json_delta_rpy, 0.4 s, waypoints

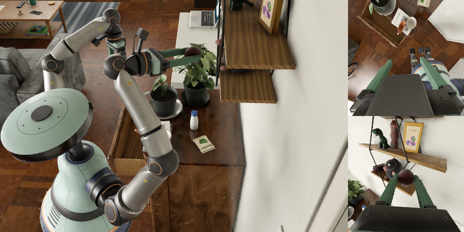R 371 -218 1622, 96 -23 -14, -23 -97 3, 43. L 382 232 1353, 0 0 -100, 0 -100 0, 80. Camera -210 -835 2139, 48 58 -67, 75 -66 -3

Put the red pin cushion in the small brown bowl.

{"right": {"position": {"x": 38.0, "y": 88.2, "z": -121.1}, "rotation": {"roll": -0.7, "pitch": 16.0, "yaw": 14.5}, "grip": 0.52}, "left": {"position": {"x": -0.2, "y": 0.1, "z": -0.3}}}
